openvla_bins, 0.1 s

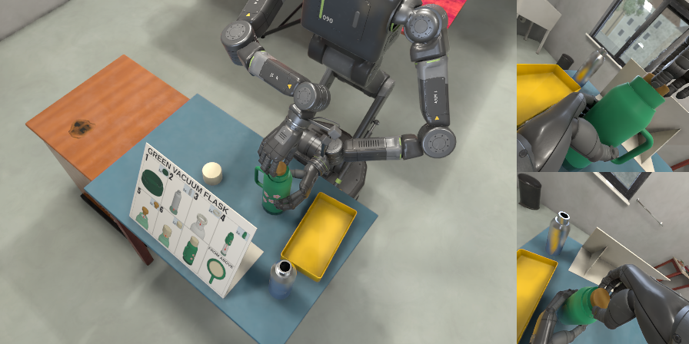R 60 -14 1124, -2 52 86, -75 56 -35, 33, tips 16 24 124, 21 72 125, 3 72 125, -12 66 122, -28 68 109. L 53 51 1236, -98 18 8, -11 -86 50, 75, tips 15 -3 125, 21 -93 125, 4 -94 125, -13 -95 122, -27 -93 108. Base. Camera 1926, 2 -51 -86

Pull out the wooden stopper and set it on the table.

128 128 128 128 128 128 49 128 128 128 128 128 128 128 128 128 128 128 128 128 128 128 128 128 128 128 128 128 161 128 128 128 128 128 128 128 128 128 128 128 128 128 128 128 128 128 128
